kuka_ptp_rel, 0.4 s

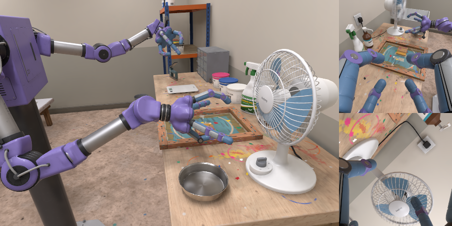R joints 8 20 105 1 -44 43, 755 -428 164, 95 -24 -19, 18 -6 98, 112, tips 0 -66 179, 146 0 157, 0 66 179, -146 0 157. L joints 68 14 43 119 -127 110, 795 188 339, 13 -90 -41, -65 -39 65, 70, tips 0 45 179, 45 0 179, 0 -45 179, -45 0 179. Camera 409 -1011 485, 24 88 -40, 96 -29 -6

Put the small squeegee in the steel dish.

R: PTP_REL {A1 10.70, A2 -8.17, A3 -4.09, A4 12.36, A5 -25.46, A6 -3.06}
R: GRIP(111.9)
L: PTP_REL {A1 -0.28, A2 1.32, A3 -1.65, A4 3.81, A5 0.96, A6 -2.62}
L: GRIP(70.1)
